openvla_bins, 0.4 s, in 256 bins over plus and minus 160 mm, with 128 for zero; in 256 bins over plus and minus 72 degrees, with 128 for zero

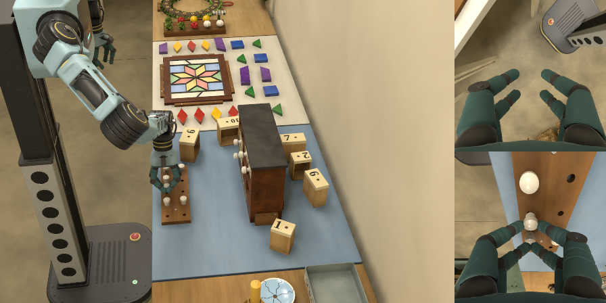R -193 113 1679, 3 92 39, 99 -6 8, 16, tips 19 -15 131, 19 17 131, -19 7 128, -19 -7 128. L -494 -355 2117, 8 81 59, -62 50 -60, 30, tips 19 23 131, 19 -23 131, -19 -23 131, -19 23 131. Base. Camera 1215, 0 -77 -64

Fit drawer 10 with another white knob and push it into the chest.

138 103 117 131 100 112 2 128 127 129 128 129 128 128 130 128 128 127 128 128 128 128 128 128 128 70 128 128 128 128 128 128 128 128 128 128 128 128 128 128 128
